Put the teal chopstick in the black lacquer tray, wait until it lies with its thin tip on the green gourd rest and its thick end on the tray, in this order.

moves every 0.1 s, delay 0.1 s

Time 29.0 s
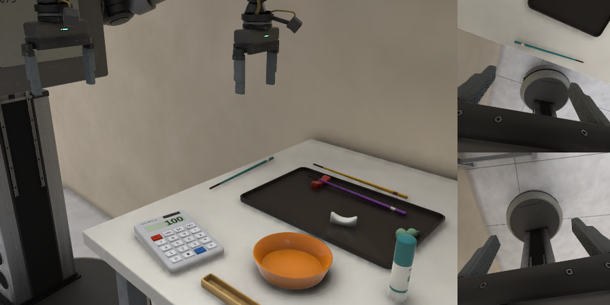C521 R418549466500600500439500421110e406474407 L516555493500600500439500421110e508479552

hold
L500502499500505500500
L500506498500512500481e497494498
L500511497500521500500e494487496
L500514497500528500463e492483494
L500517497500534500500e494489493
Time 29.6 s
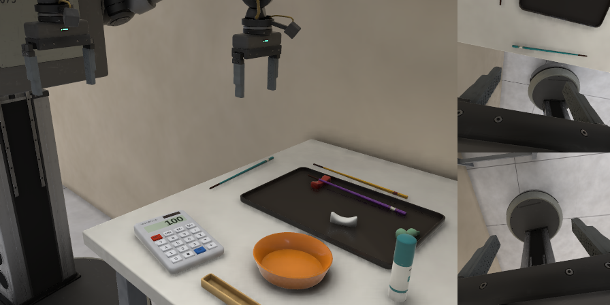C521 R418549466500600500439500421110e406474407 L516558492500600500424500435087e507476551

L500519497500537500473e497497492
L501520496500539500500e500503493
L501521497500539500476e501506493
L500521497499539500500e504512496
L500520497499539500500e505515497
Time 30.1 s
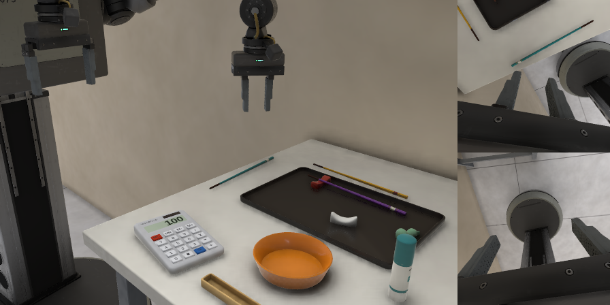C521 R418549466500600500439500421110e407474407 L517568490500600500400500496034e506475547

L500519498500537500500
L500518498500534499500
L500515499500529499500e504512498
L500512499500524500500e505514500
L501509500500518500500e503509500
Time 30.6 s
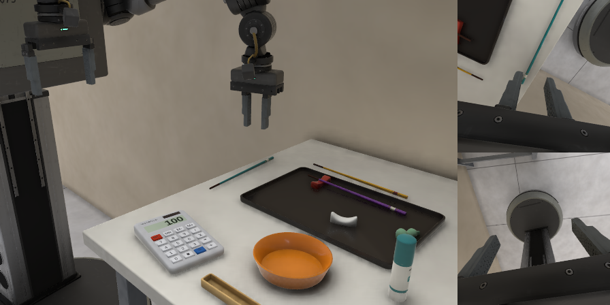C521 R418549466500600500439500421110e406474407 L517577489500600500415500552034e508481545

L500507500499513500500e501503499
L499504500500508500500
hold
hold
hold
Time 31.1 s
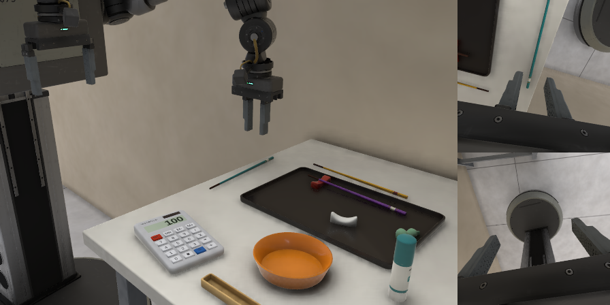C521 R418549466500600500439500421110e407474407 L517580489500600500425500566034e508483545

L500501500
L498509497
L495520495
L494531493
L494537494
L496536495
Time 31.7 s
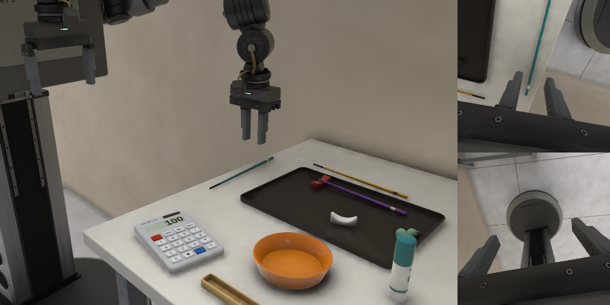C521 R418549466500600500439500421110e407474407 L515587488500600500425500566034e509488542

L498530498499500500492
L499522499
L500516500500500499486
L500510500
L499506500
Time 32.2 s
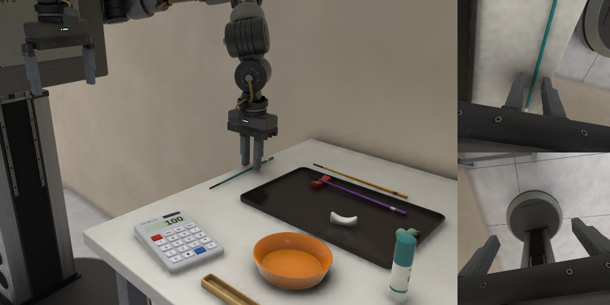C521 R418549466500600500439500421110e407474407 L514601486500600500425500566020e510498538

hold
L499501500499500500480
hold
hold
hold
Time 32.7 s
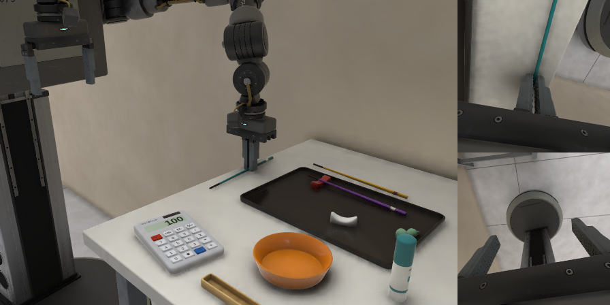C521 R418549466500600500439500421110e407474407 L514602487501600499424501566005e510499539

L501501499
L501499499500500500500
L501495499
L500486500e498487501
L500477501
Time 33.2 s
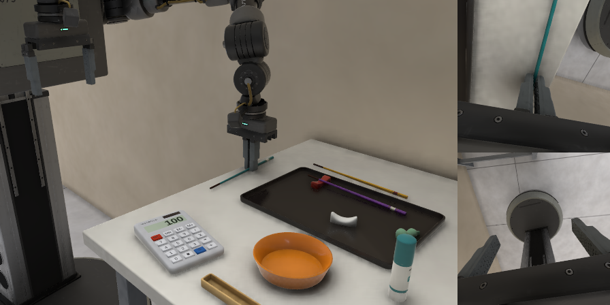C521 R418549466500600500439500421110e407474407 L514602486500600500425501566005e510499538

L500467500
L499459500
L500457500
L500458500
L500466500
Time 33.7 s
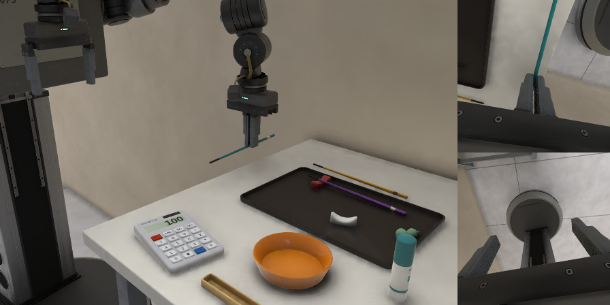C521 R418549466500600500439500421110e406474407 L514585486501600499425501566005e509487542

L499474500e494480502
L500485500e496488500
hold
hold
hold
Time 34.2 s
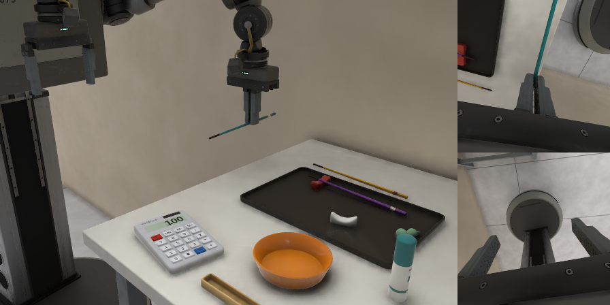C521 R418549466500600500439500421110e406474407 L514574486501600500425501566005e507480543

hold
B501500499
B510500490
B524499475
L501502496 B538499461
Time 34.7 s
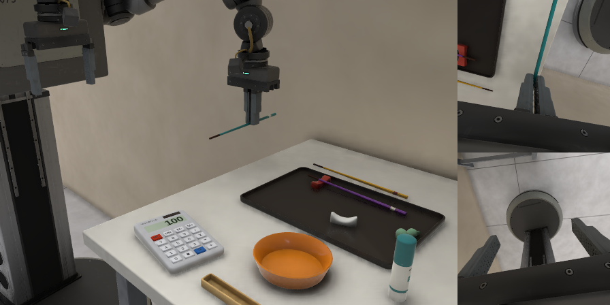C521 R418549466500600500438500422110e406474406 L514573485501600499425501566005e508480541

B546498455
R501501496 B546498455
B538499463
B522500479
hold
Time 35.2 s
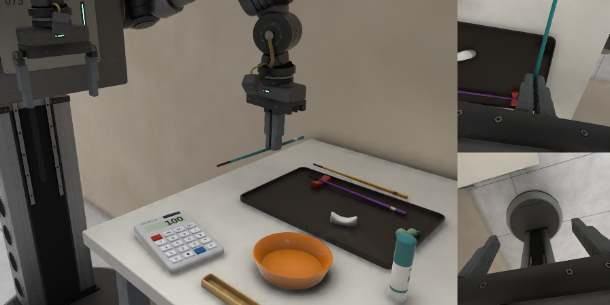C521 R426549442500600501427500432110e404474386 L523575446500600500436500577005e525480504

L499497506
hold
hold
R502502497
hold
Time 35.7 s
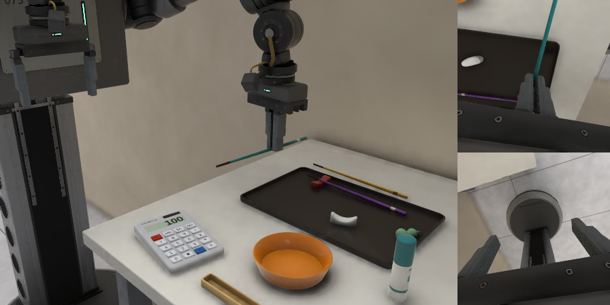C521 R425549442500600500426500433110e403474385 L523574445500600499437501578005e526480502

L499499501
hold
hold
hold
L506498498500494500500
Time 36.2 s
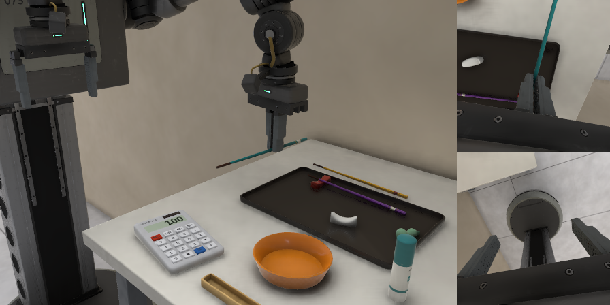C521 R425549441500600500426500433110e403474385 L523574445500600499437501578005e526480502

L512495498500487500500
L518495497500480501500
L523498495499475501500
L527503493499471500500
L529507493499469500500
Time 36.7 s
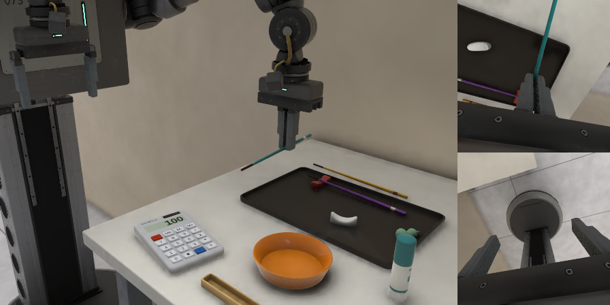C521 R425549441500600500426500433110e403474385 L530572443499600499420500560005e527482502

L529511493499468500500
L528513493499468500500
L527515494499468500500
L526516494499468500500e499517489
L525518494499468499500
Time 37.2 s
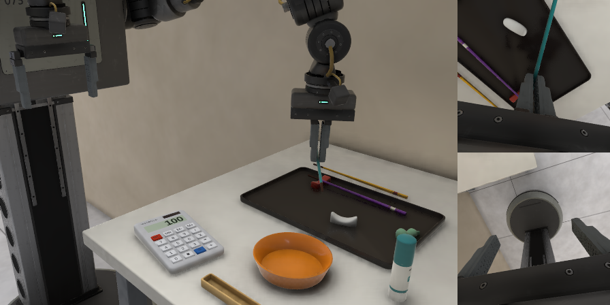C521 R425549441500600500426500433110e403474385 L544578440500600498400500508005e528491498

L524519494499469499500
L521520495499471499500
L518519496499474499500
L513517497499478499500
L510514498499482500500
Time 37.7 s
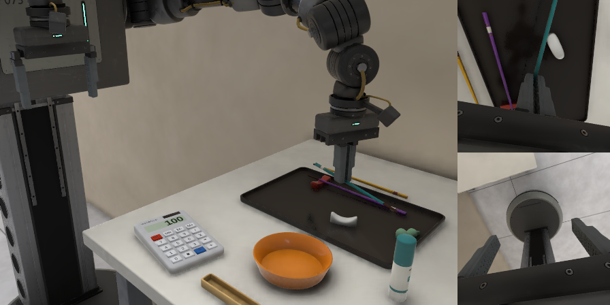C521 R426549441500600500426500433110e404474385 L556587437502600497410500456005e526501492

L507510498499487500500
L504507499500492500500
L502503499500496499500
hold
hold
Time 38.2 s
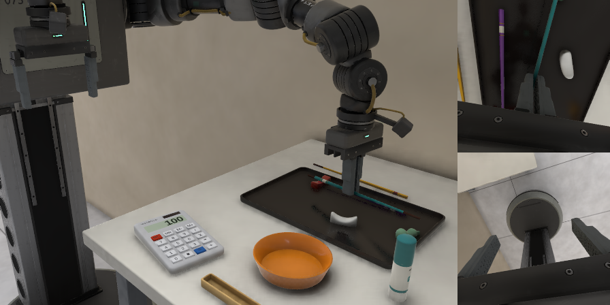C521 R426549441500600500426500433110e404474385 L559592436503600497421500438005e525506489

hold
L500504500
L500508501
L500512501
L500512500
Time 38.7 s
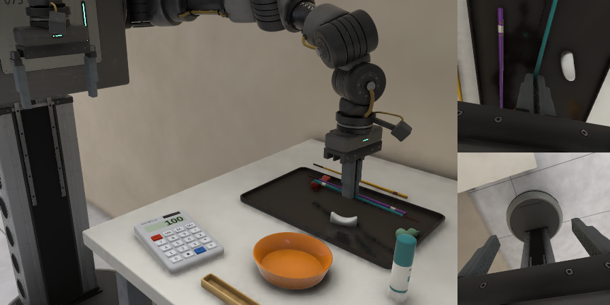C521 R425549441500600500426500433110e404474385 L559595437503600496421500438005e525507489

L500511500
L500509500
L500507500
L500505500
L500503500
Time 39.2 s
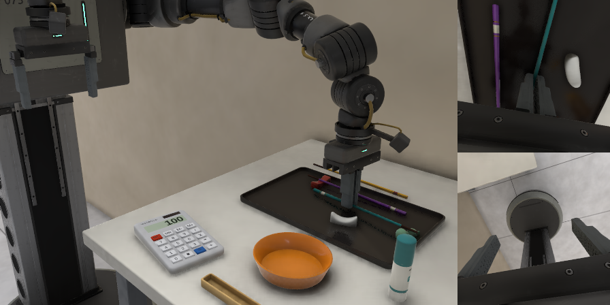C521 R425549441500600500426500433110e404474385 L559599437503600496421500438005e525511488

L499502500
hold
hold
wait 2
L500500500500499501514
L500500500500499501509
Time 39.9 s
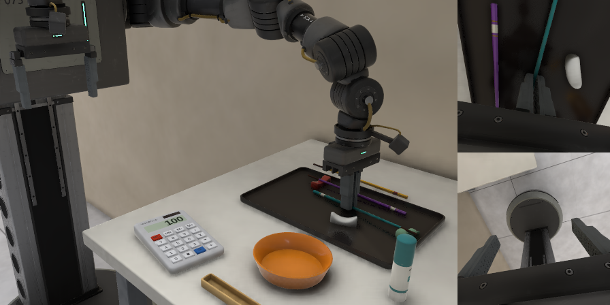C521 R425549441500600500426500433110e404474385 L559600437503600496421500438005e525512488

L500500501500500500500
hold
hold
hold
L500497500
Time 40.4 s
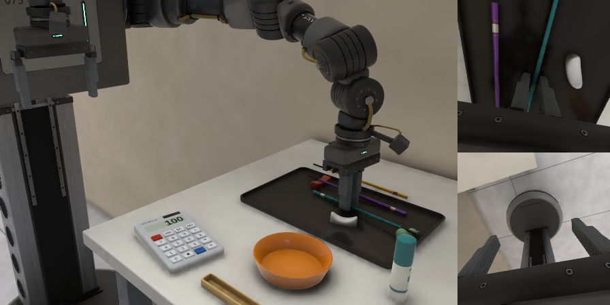C521 R425549441500600500426500433110e404474385 L559600437503600496421500438014e525512488

L500493500
L499485500
L498475502501500501500
L495465504
L491459507502500501500e503468510
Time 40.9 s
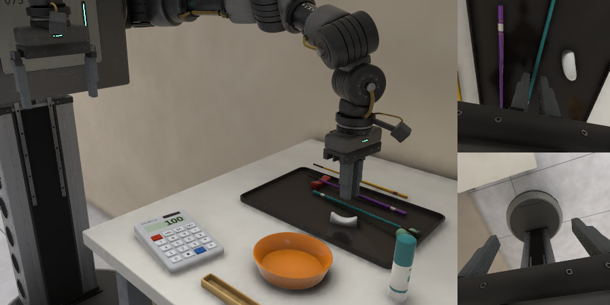C521 R426549441500600500426500433110e404474385 L559593437502600497421500438014e525508489

L487458512502500501520e505463517
L482459518502500502500e506461523
L480466520e506463525
L481477518501500501500e505473523
L486487513501500501500
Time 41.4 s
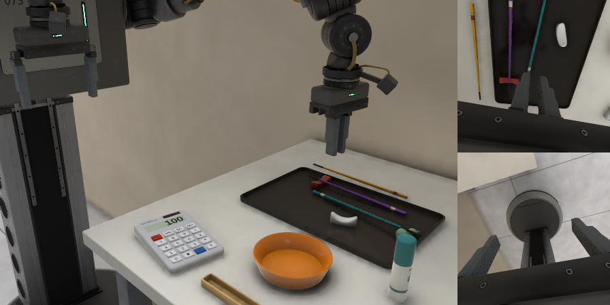C521 R425549441500600500426500433110e403475385 L551574444501600499421500438014e528490499

L493495506
hold
L499500500
hold
hold
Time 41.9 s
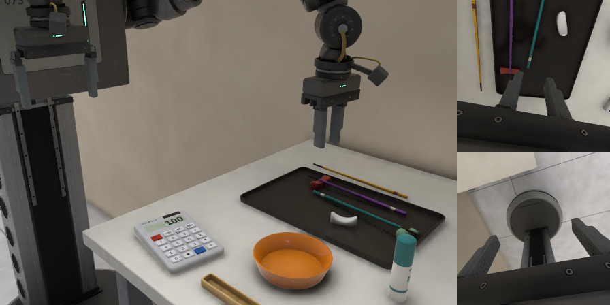C521 R426549441500600500426500433110e403474385 L548571447500600500421500438034e529486503

hold
hold
hold
hold
hold
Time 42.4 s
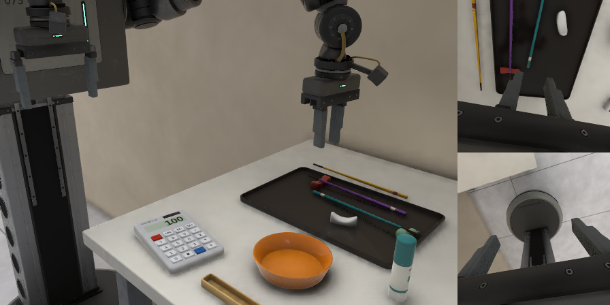C521 R426549441500600500426500433110e404474385 L548571447500600500421500438034e529486503

hold
hold
hold
hold
hold
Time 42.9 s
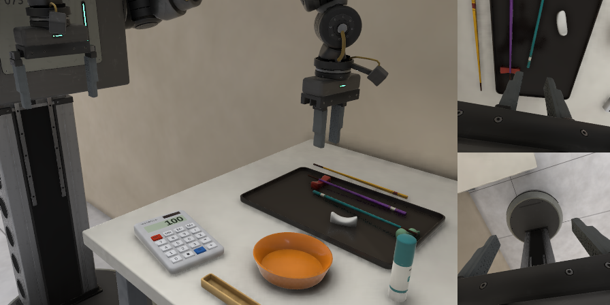C521 R425549441500600500426500433110e403474385 L548571447500600500421500438034e529486503

hold
hold
hold
hold
hold
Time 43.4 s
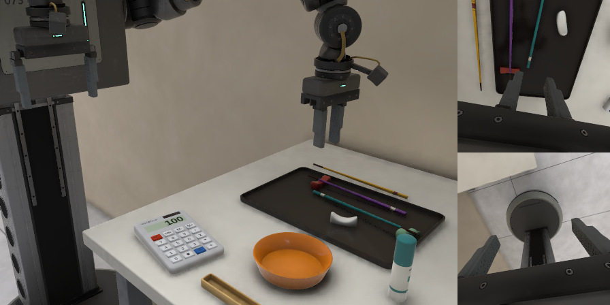C521 R425549441500600500426500433110e404474385 L548571447500600500421500438034e529486503

done
